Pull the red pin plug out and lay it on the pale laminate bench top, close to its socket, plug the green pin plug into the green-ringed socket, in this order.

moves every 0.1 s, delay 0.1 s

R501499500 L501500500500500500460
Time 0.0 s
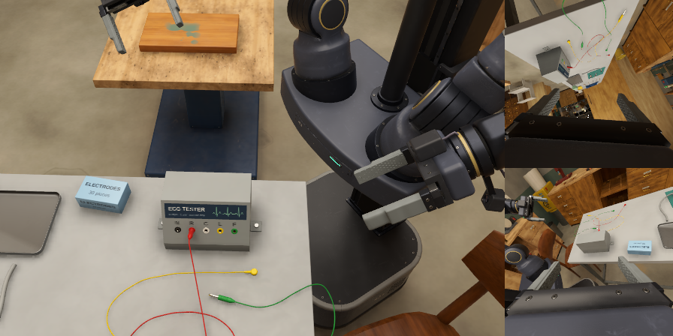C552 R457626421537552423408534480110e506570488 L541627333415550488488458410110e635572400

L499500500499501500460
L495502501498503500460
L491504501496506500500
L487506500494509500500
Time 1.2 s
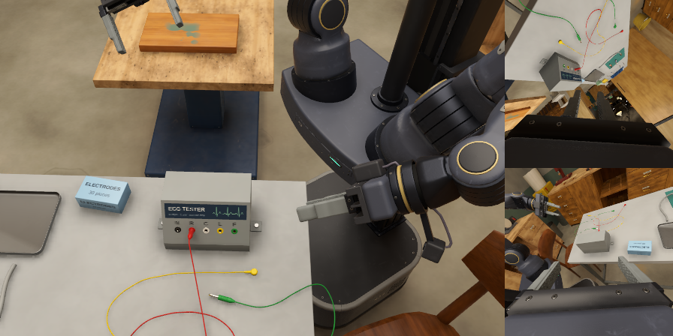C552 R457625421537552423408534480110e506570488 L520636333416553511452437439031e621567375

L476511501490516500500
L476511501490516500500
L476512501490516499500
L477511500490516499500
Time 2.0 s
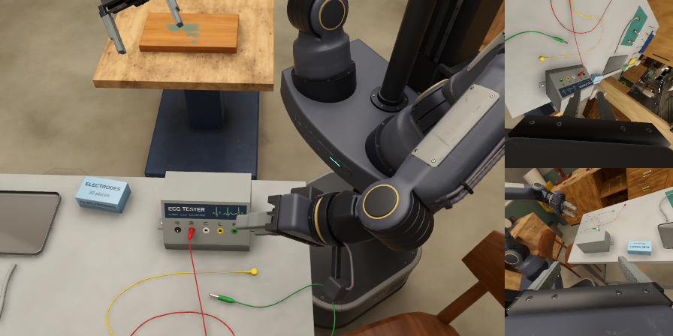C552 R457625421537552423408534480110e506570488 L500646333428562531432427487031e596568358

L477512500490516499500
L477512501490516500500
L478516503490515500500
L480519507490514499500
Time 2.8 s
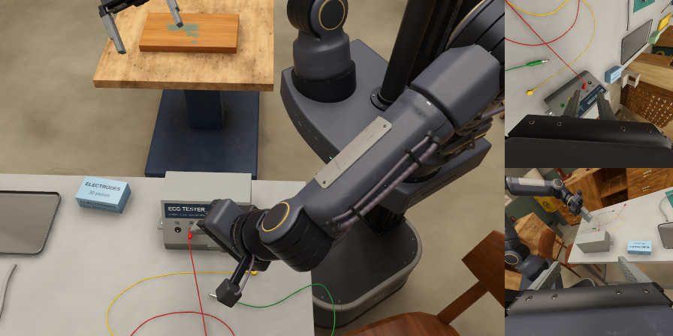C552 R457625421537552423408534480110e506570489 L483661338445573540435432534031e572575349

L495515509497504500500
L497509506498502500500
L499504505499502500500
hold
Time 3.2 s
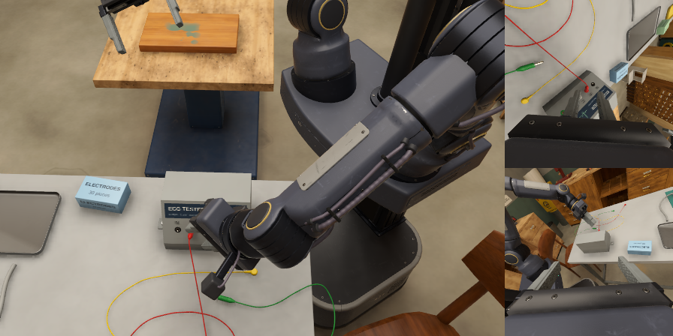C552 R457625421537552423408534480110e506570489 L480667341447575540437433540031e568577348

hold
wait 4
L502499500
hold
hold
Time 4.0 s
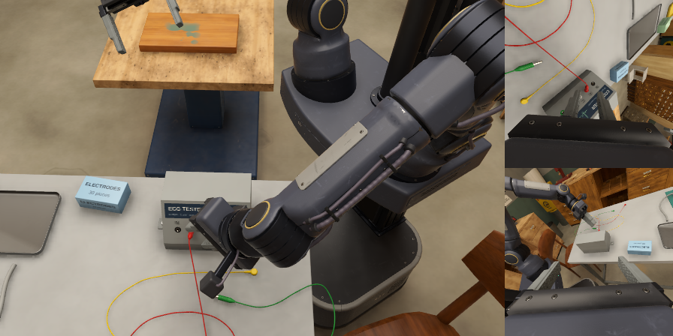C552 R457625421537552423408534480110e506570489 L480667341447575541437434540031e568578348

hold
L499505505
L497511509
L495515512
L495514510499499500500
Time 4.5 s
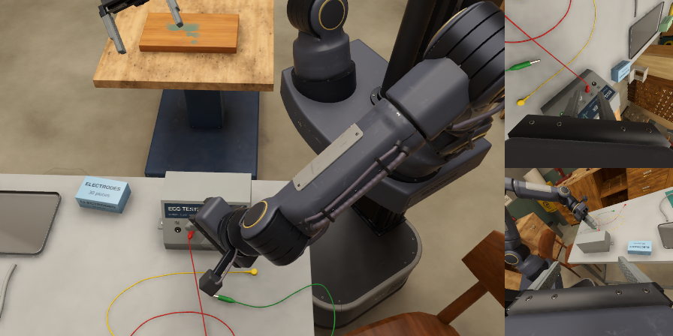C552 R457625421537552423408534480110e506570489 L479670344447575541437434540031e567578348

L495513510
L495511508
L495509505
L496506503
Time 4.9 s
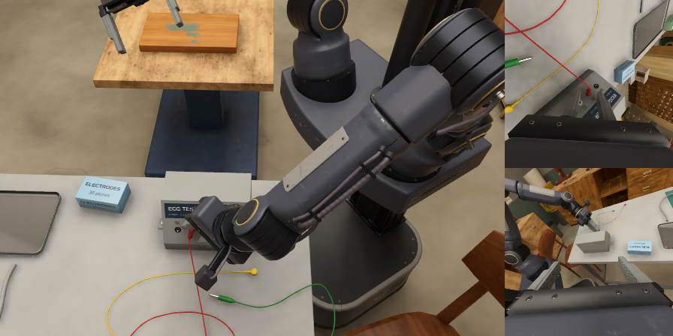C552 R457625421537552423408534480110e506570489 L477675347447575540437434541031e563580347

hold
L500500501
hold
L501500501500500500469
hold
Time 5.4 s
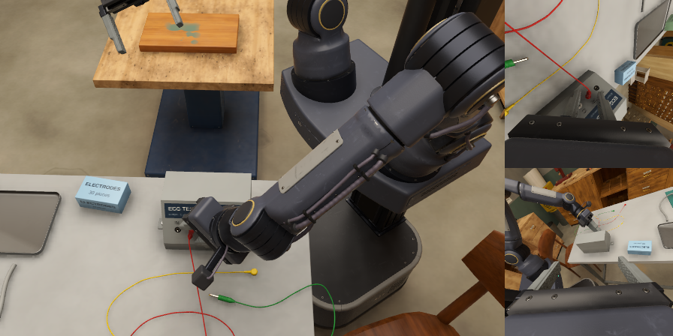C552 R457625421537552423408534480110e506570489 L476677348447575540437434540031e562581347

hold
L501499500
hold
hold
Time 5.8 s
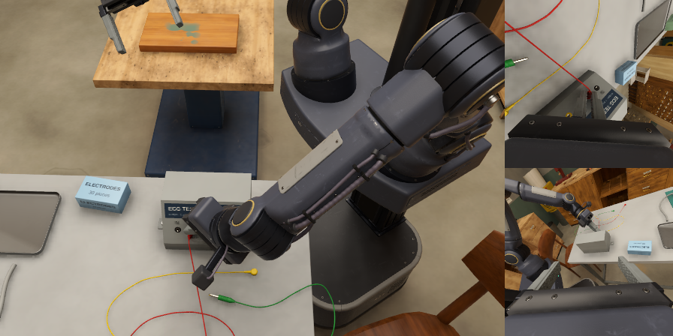C552 R457625421537552423408534480110e506570489 L476677348447575540437434540008e562581347

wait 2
L501497497
L501495494
L501493491
L501492489
L501492489
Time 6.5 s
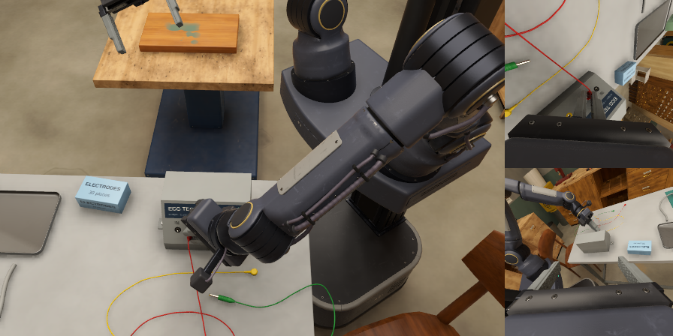C552 R456625421537552423408534480110e506570489 L476676346448575540436434541008e562581347

R501500501 L501494491
R501500501 L501495492
L501495492
L500495493
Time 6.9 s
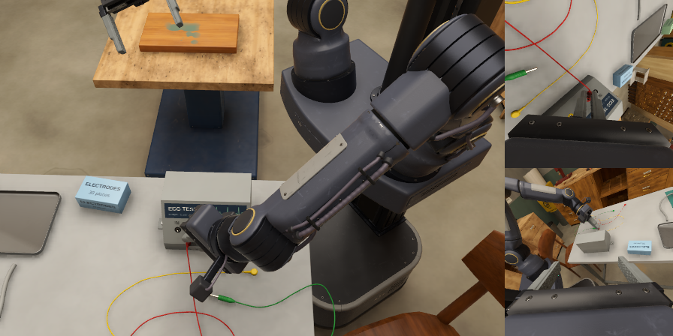C552 R457626421537552423408534480110e506570489 L476673342447575540437434540008e562581346

L501496495
L501497497
hold
hold
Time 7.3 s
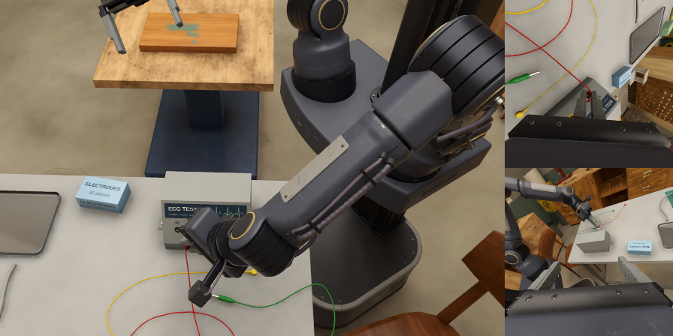C552 R457626421537552423408534480110e506570489 L476672340447575540437434540008e563581346

L501500501
hold
L501499499502499499500
L501497497503497497500
L500497495505495495500
L499498495506494493500
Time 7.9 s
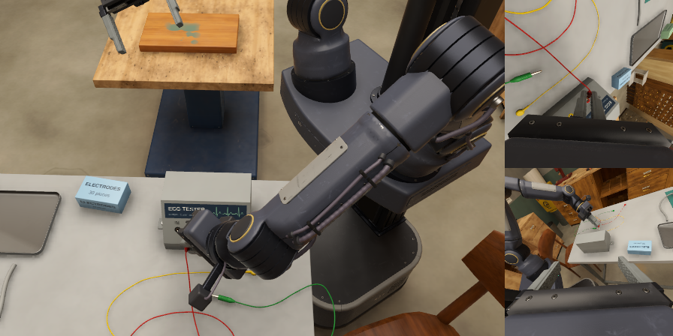C552 R457626421537552423408534480110e506570489 L476672339448575540434435537008e562581346

L496500494508492491500
L494502495510491489500
L491504496511490489500
L490506495511489488500
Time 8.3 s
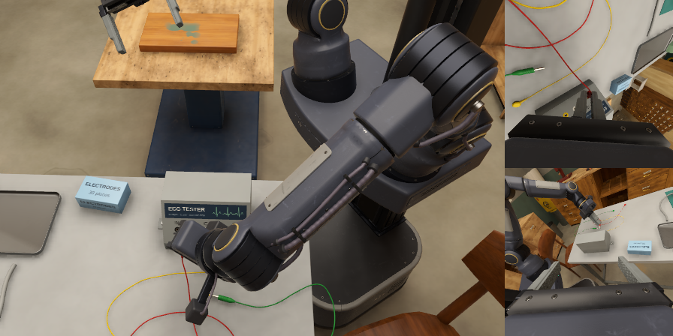C552 R457626421537552423408534480110e506570489 L474672337454577544422441521008e558584346

L489506497510489488500
L489506498510489489500
L489506500511489489500
L490506502511489489500
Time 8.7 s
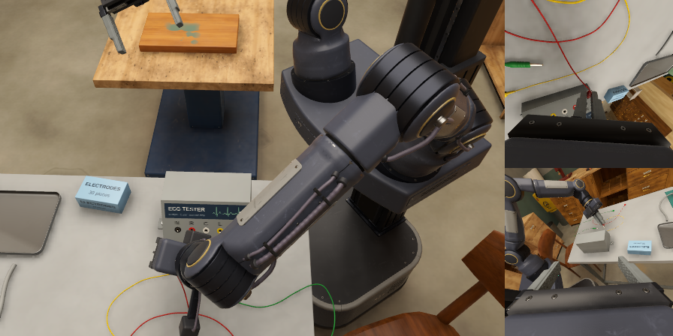C552 R457626421537552423408534480110e506570489 L469675336460577549411454499008e549590346

L489506504511490489500
L489506506511490488500
L489506508510489488500
L489505509510489489500
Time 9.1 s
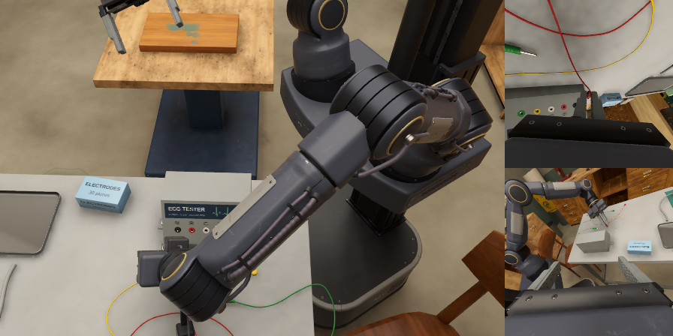C552 R457626421537552423408534480110e506570489 L464678337465575556406472479008e542597345

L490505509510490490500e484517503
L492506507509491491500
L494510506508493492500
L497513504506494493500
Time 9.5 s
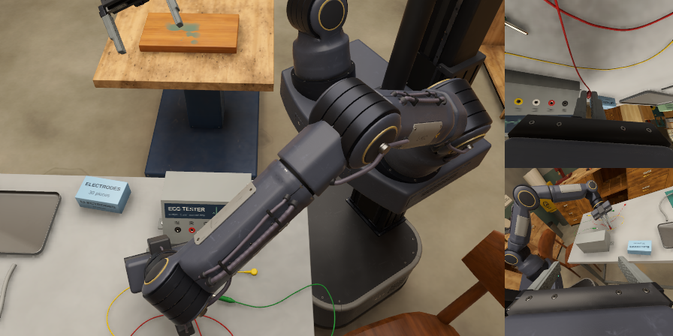C552 R456626421537552423408534480110e506570489 L460681341468572561407489464008e536603346

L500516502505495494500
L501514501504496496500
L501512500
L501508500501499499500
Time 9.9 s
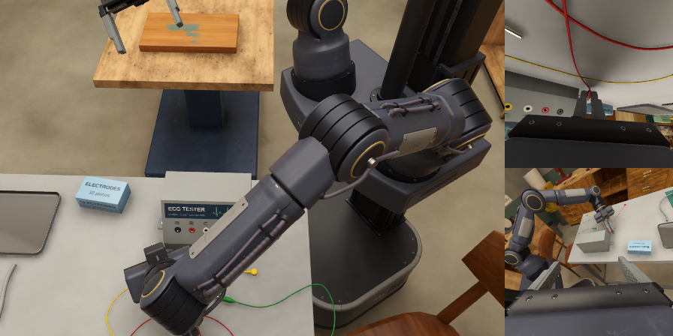C552 R457626421537552423408534480110e506570489 L459687341469570564410499457008e534609345

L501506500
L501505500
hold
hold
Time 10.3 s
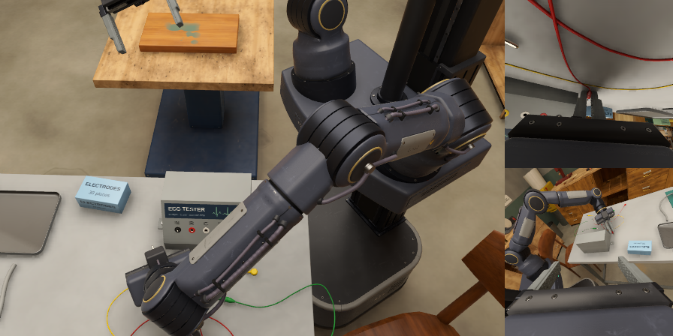C552 R457625421537552423408534480110e506570489 L459689341469570564410500457008e533611344

hold
L501499500500500500500
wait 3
L501500500500500500518
hold
hold
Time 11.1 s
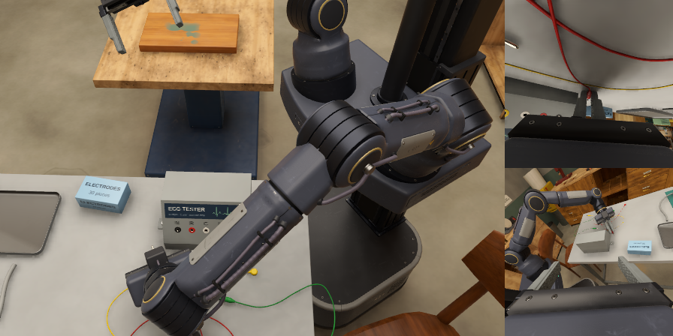C552 R457626421537552423408534480110e506570489 L459689341469570565410500457008e533611344

hold
hold
hold
hold
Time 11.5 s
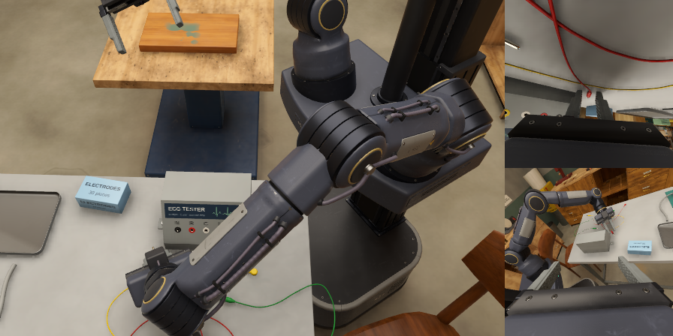C552 R457626421537552423408534480110e506570489 L459689341470570565410500457025e533611344

hold
L500494501499499500500
L501488501499498500500
L504481500499496500500
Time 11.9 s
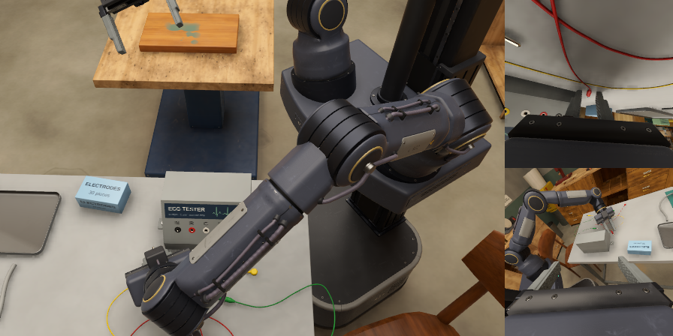C552 R456626421537552423408534480110e506570489 L459688341469570564410500456026e533610345

L509478497500493500500
L516483492500489501500
L523491487500485501500
L528496485500483500500
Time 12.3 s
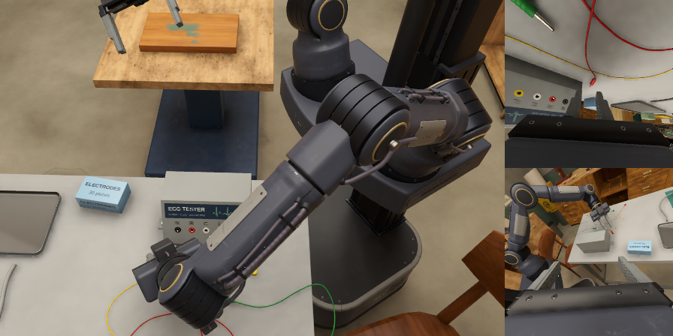C552 R457626421537552423408534479110e506570489 L463681339461570559416500446026e539601346

L530497484500481500500
L530497485500482500500
L531497484500482500500
L531497484500481500500
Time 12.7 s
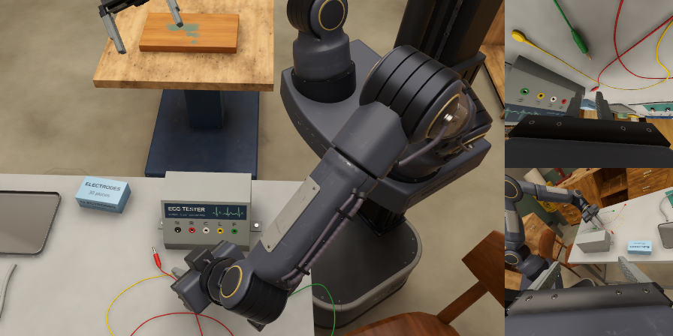C552 R457626421537552423408534479110e506570489 L475680333447570548433500426026e550590345

L531498483500481499500
L529498485499483499500
L527498486499485500500
L523499489500487500500
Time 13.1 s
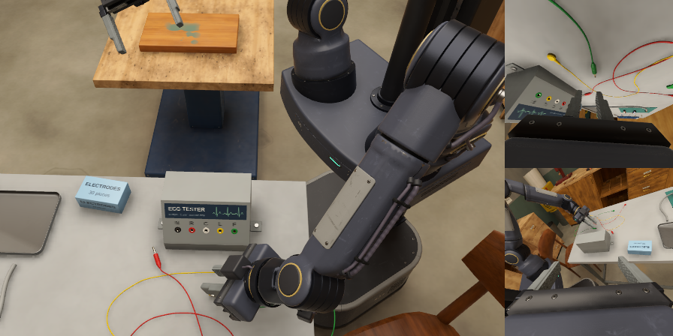C552 R457626421537552423408534479110e506570489 L487679326437571532454499411026e561582346

L519501490500488500500
L512505493500491500500e504497501
L508508496500493500500
L504509498500496500500
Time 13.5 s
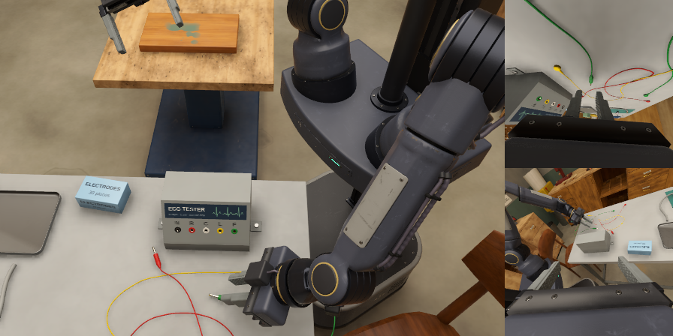C552 R457625421537552423408534480110e506570489 L494680322433571522469499405026e567579346

L502508499500497500500
L501504500
hold
hold
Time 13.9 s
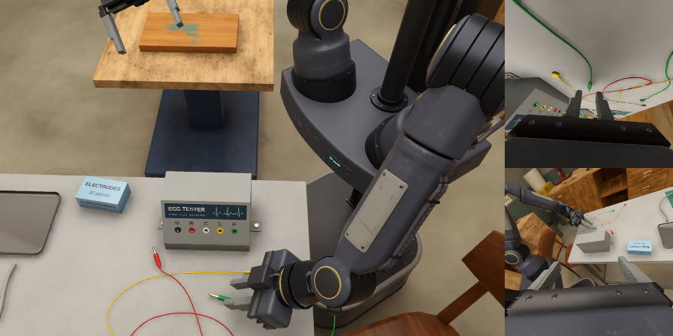C552 R457626421537552423408534480110e506570489 L494683321432571519472499404026e567580346

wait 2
L497503501
L493506501
L493508501
L496508501
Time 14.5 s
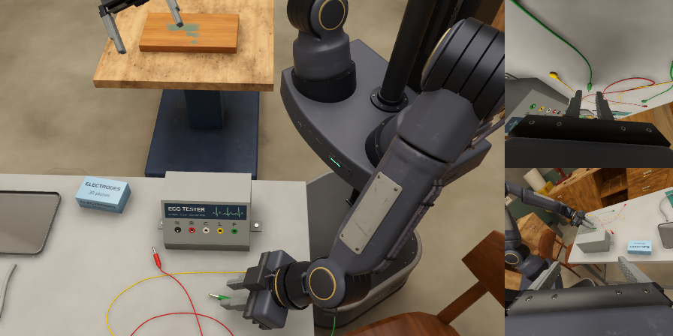C552 R457626421537552423408534480110e506570489 L492685322432571519472499404026e565581345

L498507501
L499506501
L500506501
L500505500
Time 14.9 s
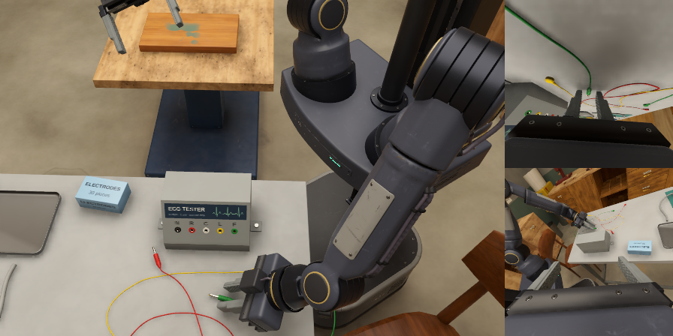C552 R457626421537552423408534480110e506570489 L491688322432571519472499404026e563583344

L501502500
L501501500
L501501500500500500474
hold
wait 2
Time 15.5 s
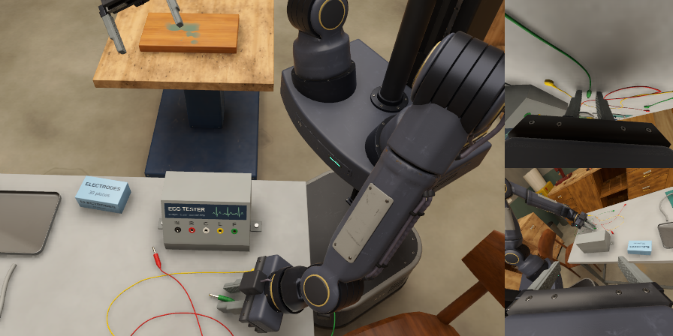C552 R457626421537552423408534480110e506570489 L491689322432570520472500404026e563584343

hold
hold
hold
hold
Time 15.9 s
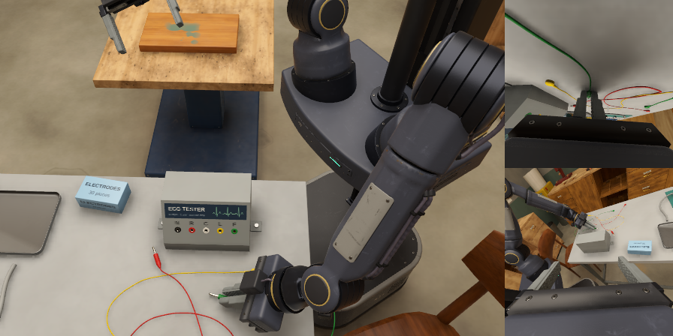C552 R457626421537552423408534480110e506570488 L491689322432570520472500404008e563584343

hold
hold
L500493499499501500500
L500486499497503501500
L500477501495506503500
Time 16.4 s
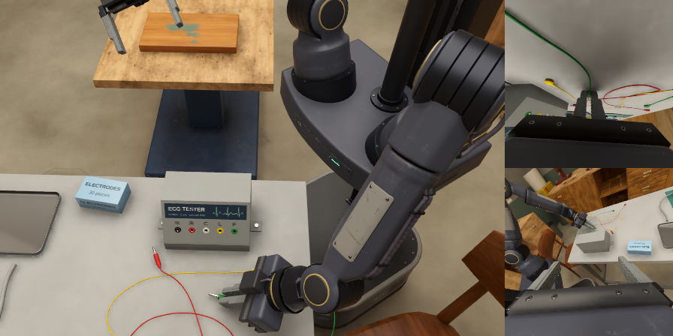C552 R456626421537552423408534480110e506570488 L491687322432571520471499404008e563583343

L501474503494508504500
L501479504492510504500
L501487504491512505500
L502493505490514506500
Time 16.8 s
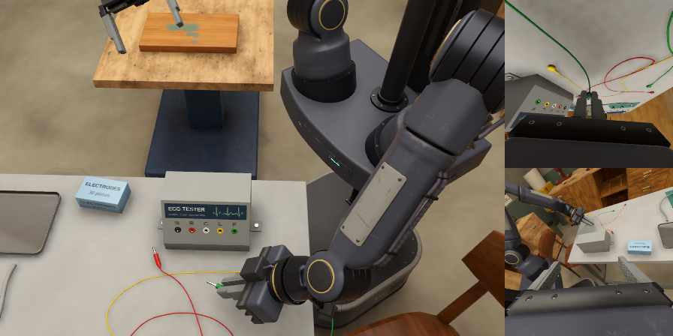C552 R457626421537552423408534480110e506570489 L491679323431569521460488409008e568579346

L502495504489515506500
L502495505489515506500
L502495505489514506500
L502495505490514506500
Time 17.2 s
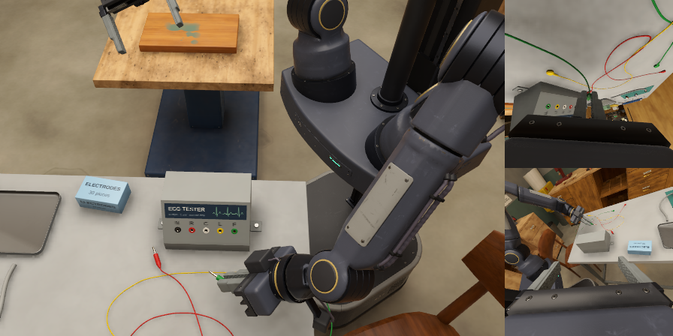C552 R457626421537552423408534480110e506570489 L491677325430567526444471423008e570579345

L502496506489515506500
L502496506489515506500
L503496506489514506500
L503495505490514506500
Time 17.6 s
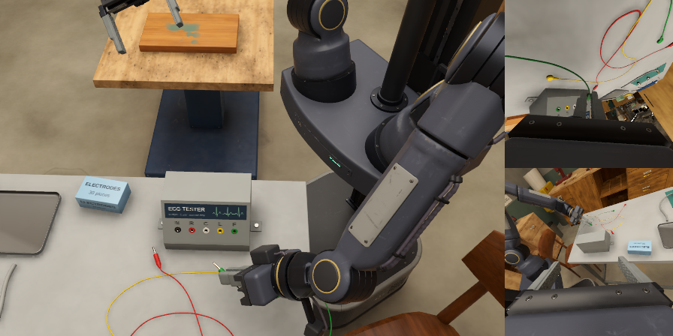C552 R457626421537552423408534480110e506570489 L492675327430565530433455442008e572579344

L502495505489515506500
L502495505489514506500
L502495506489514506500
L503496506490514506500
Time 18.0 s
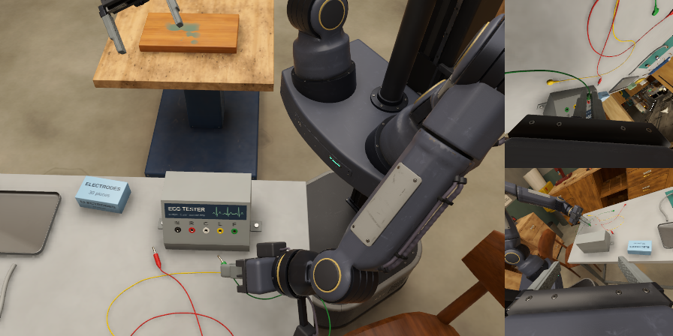C552 R457626421537552423408534480110e506570489 L493674329431564534428441464008e573579344

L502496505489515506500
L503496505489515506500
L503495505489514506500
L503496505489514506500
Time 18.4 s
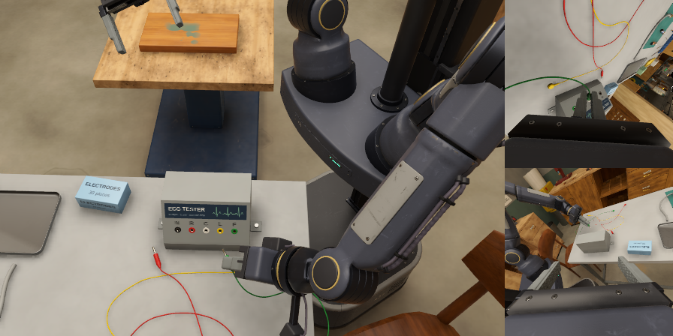C552 R457626421537552423408534480110e506570489 L494672331433564538428431490008e575578343

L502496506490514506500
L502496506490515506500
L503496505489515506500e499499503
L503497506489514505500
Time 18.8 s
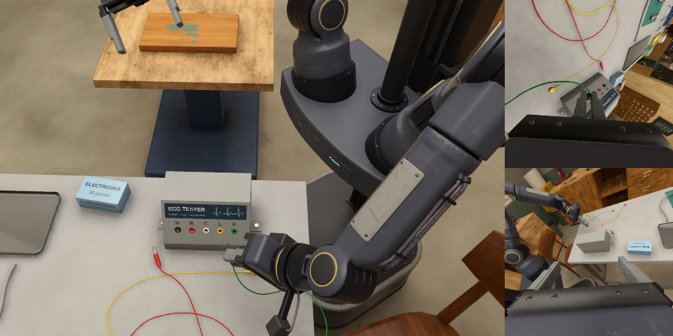C552 R457626421537552423408534480110e506570489 L494671333436564542435425515008e576578343

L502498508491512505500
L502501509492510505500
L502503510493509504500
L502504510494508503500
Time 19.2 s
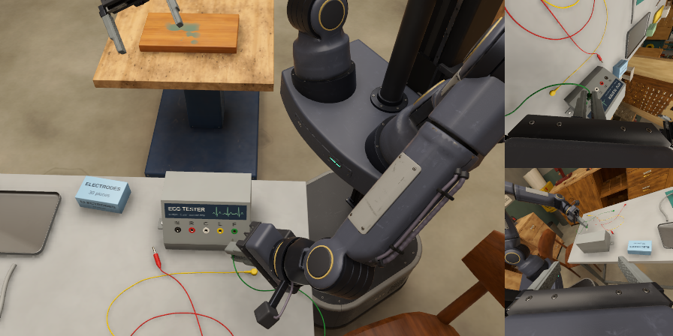C552 R457626421537552423408534480110e506570489 L495671336439565544445424535008e576578344

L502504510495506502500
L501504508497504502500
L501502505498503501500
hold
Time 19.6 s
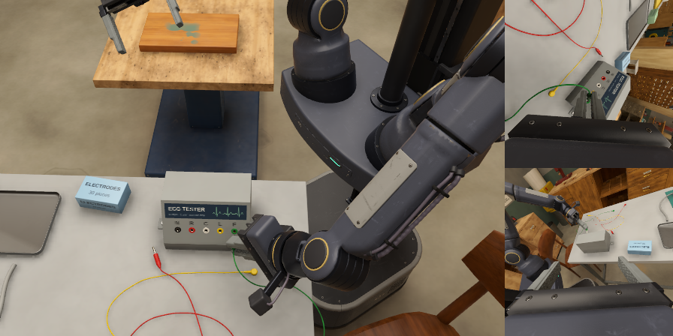C552 R457626421537552423408534480110e506570489 L495672339440566545450425544008e576578344

hold
L501499501
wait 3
L500500501
L500501503
L499502504500499501500
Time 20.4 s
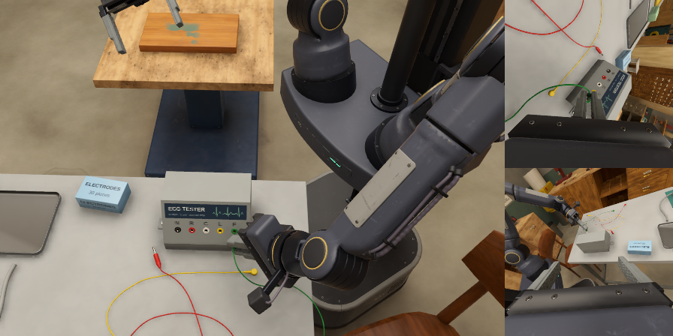C552 R457626421537552423408534480110e506570489 L495673340441567545451426545008e576578344

L499502505
L500502504
L500501505
L501501505
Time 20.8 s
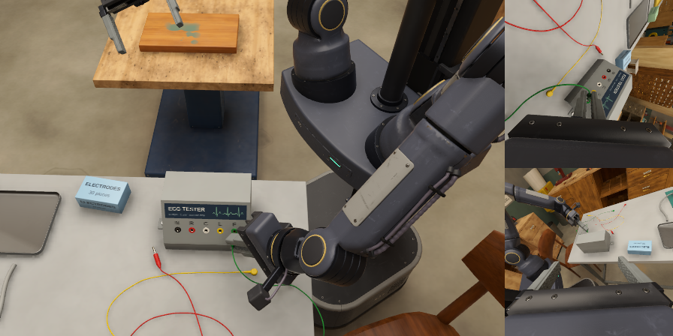C552 R457626421537552423408534480110e506570489 L495674341440566545451425545008e575578344

L501502505
L501502504
L500502506
L500501504
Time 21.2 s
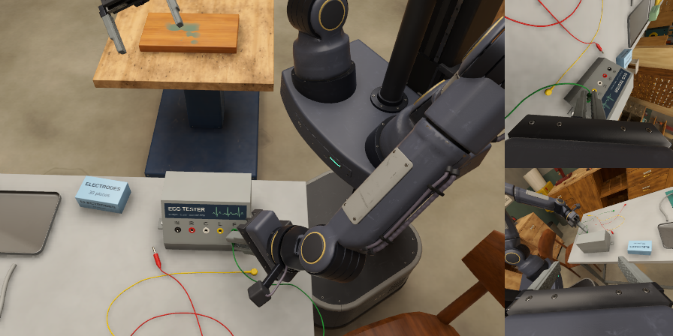C552 R457626421537552423408534480110e506570489 L495675343440566545451425544008e575578344

L500501504
hold
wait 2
L500501503
L501501505
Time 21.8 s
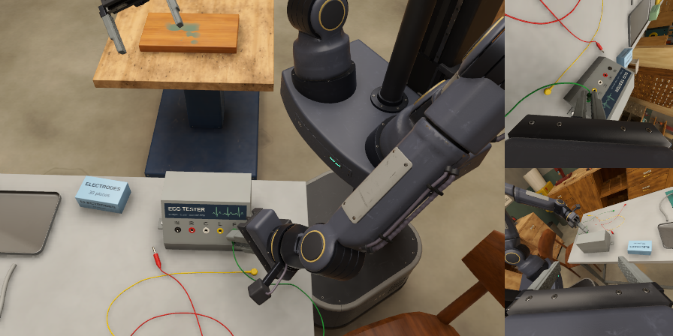C552 R457626421537552423408534480110e506570489 L495675344440566545451425544008e575578344

L501502507
L501503507
L501502506
L501503508
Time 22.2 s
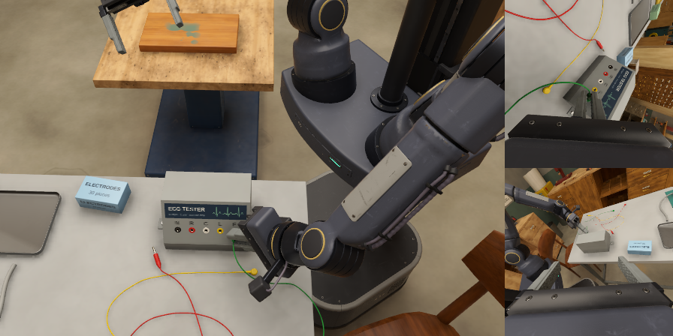C552 R457626421537552423408534480110e506570489 L495676345439566544451425544008e576578344

L501504509
L501505510
L501505511
L501505511
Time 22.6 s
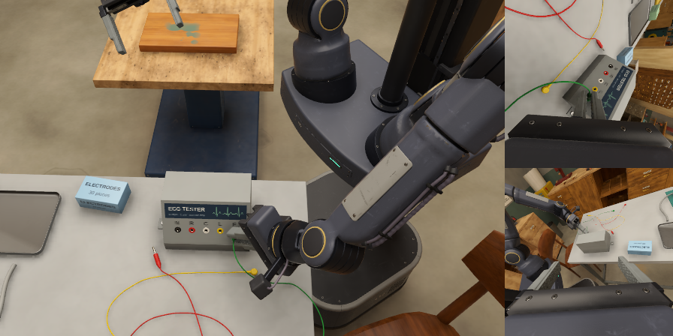C552 R457626421537552423408534480110e506570489 L495677346439566544451425544008e576578344

L501505511
hold
hold
L501504509
L501502507
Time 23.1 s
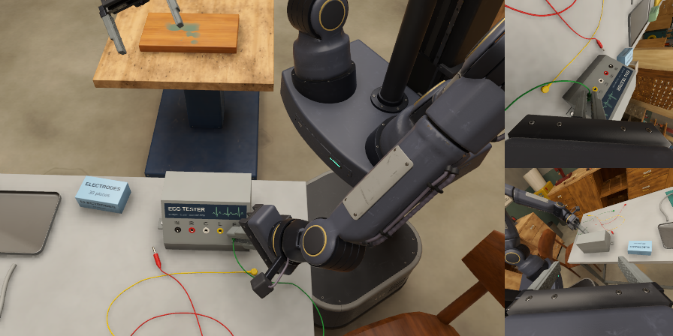C552 R457626421537553423408534480110e506570489 L495677346438566543451425544008e576578344

L501501505
L501500503
L501499501
L501498500
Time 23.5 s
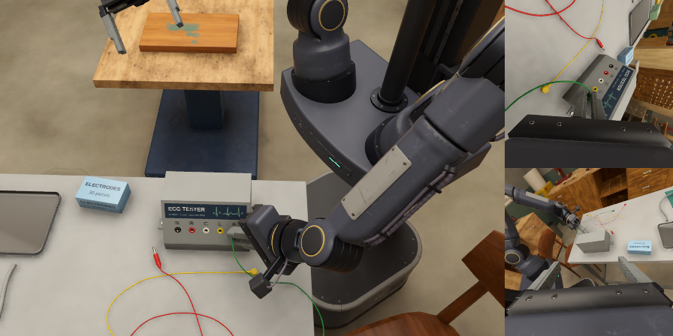C552 R457626421537552423408534480110e506570489 L495677346439566544451425545008e576578344

hold
hold
hold
L501499500500500500500
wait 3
